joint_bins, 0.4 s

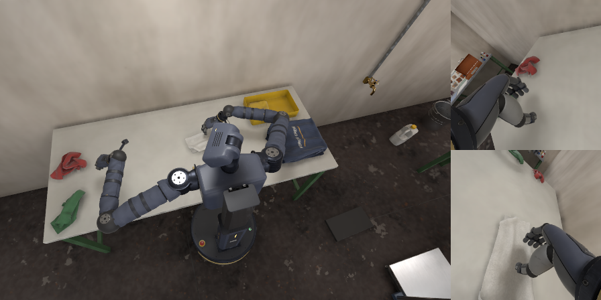R joints 75 37 -85 104 90 -51 -21, 477 -21 888, 1 4 -100, 13 99 4, 50, tips 15 14 124, 21 79 125, 4 79 125, -13 80 122, -27 81 109. L joints 94 111 -96 124 45 -78 78, 354 592 963, 5 10 -99, -49 -86 -11, 50, tips 15 -15 124, 21 -79 125, 4 -79 125, -13 -80 122, -28 -81 109. Torso joints 661. Base. Camera -368 184 2170, 47 -18 -87, -28 -96 5

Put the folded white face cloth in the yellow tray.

125 112 132 106 151 115 83 133 128 128 128 128 128 128 128 128 128 128 128 128 128 128 128 122 158 138 112 130 135 120 132 128 128 128 128 128 128 128 128 128 128 128 128 128 128 128 122 128 128 128
